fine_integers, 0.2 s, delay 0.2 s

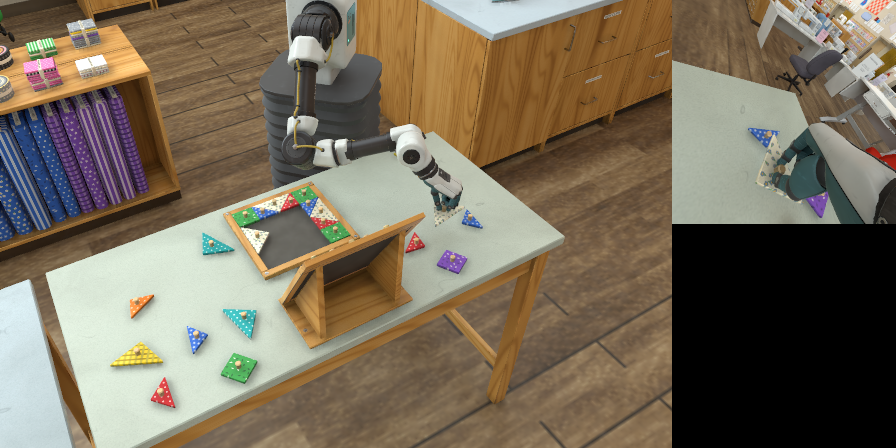R 462 -398 77, 0 0 -100, 99 14 0, 2, tips 15 33 125, 16 57 126, 6 44 67, -10 41 60, -22 40 54. Base. Camera 584 -1688 1182, -24 70 -68, 95 31 -2
46225,-39845,7723,-20531,-23748,-34,188,1482,3335,12467,1591,5692,12622,650,4355,6729,-1031,4136,6002,-2164,4038,5438,0,0,0

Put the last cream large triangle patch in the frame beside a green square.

46328,-39888,7716,-20568,-23717,-34,3,1603,4074,12294,1708,4924,12392,643,4343,6788,-1003,4110,6017,-2121,4034,5422,-108,328,-325
